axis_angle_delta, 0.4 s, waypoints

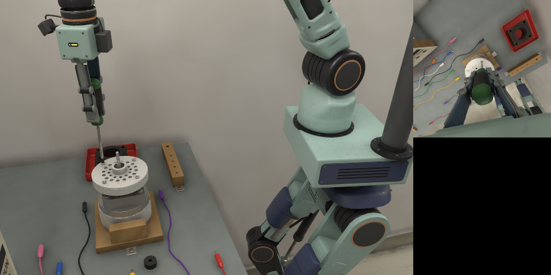R 569 87 296, 0 1 -100, -15 -99 -1, 26. Base. Camera 384 810 642, -6 -86 -51, -100 7 0

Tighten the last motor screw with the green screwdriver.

position: 0.1 0.3 -0.3; rotation: 0.00 0.01 -1.00 52.7; gripper: 0.0
base: 0.0 0.0 0.0
